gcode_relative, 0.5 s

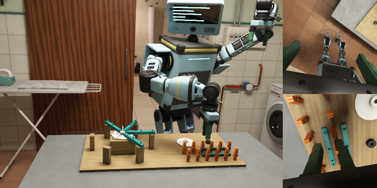R 545 -290 975, 0 0 -100, -93 36 0, 28. L 404 154 1374, 0 0 -100, 0 -100 0, 110. Base. Camera 1293 -1052 1445, -84 47 -27, 47 88 4

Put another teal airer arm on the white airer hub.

T1 G91 G1 X32.3 Y47.4 Z-18.0
